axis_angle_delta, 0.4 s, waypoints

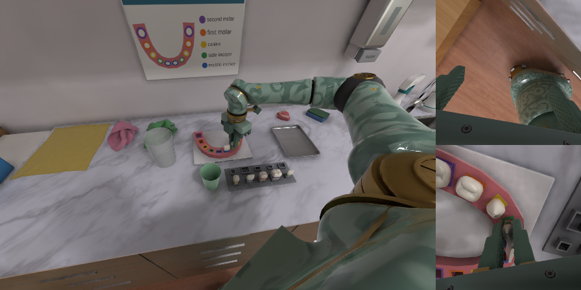R 481 -382 60, 1 0 -100, -100 -2 -1, 13. L 406 336 56, 0 0 -100, 0 -100 0, 110. Base. Head -38 45. Camera 158 -50 508, 56 -43 -71, -61 -79 0

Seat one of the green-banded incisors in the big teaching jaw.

right position: 0.0 0.0 -1.2; rotation: 0.15 -0.15 0.98 0.5; gripper: 0.7
left position: 0.0 0.0 0.0
base: 0.0 0.0 0.0
head: 0.1 0.0
